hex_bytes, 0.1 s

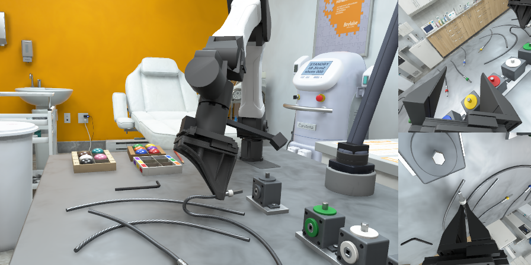R 44 194 556, -18 90 -40, 29 -34 -89, 7. L 228 118 270, -98 19 10, 20 62 76, 75. Camera 230, 1 16 99, 100 -3 0

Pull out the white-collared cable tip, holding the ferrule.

7E581A82E7E68657F7FFF800800800800800800000
